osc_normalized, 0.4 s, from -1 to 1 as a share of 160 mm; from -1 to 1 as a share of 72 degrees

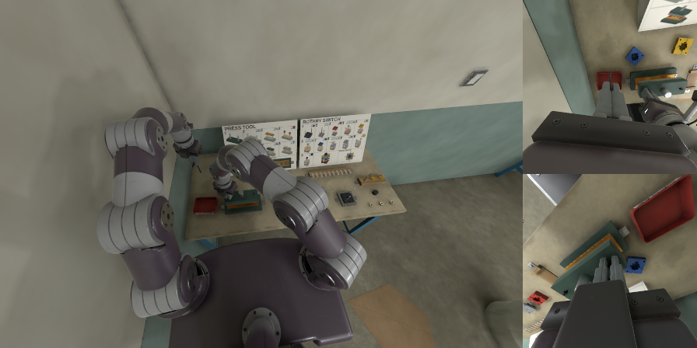R 431 97 128, 0 0 -100, 46 89 0, 9. L 544 220 278, 1 0 -100, -31 -95 -1, 4. Camera 15 -8 897, 56 -8 -82, -14 -99 0

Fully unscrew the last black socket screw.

[0.000, 0.001, 0.000, 0.004, 0.001, 0.623, 1.00, 0.000, 0.001, 0.000, 0.000, 0.000, 0.000, 1.00]
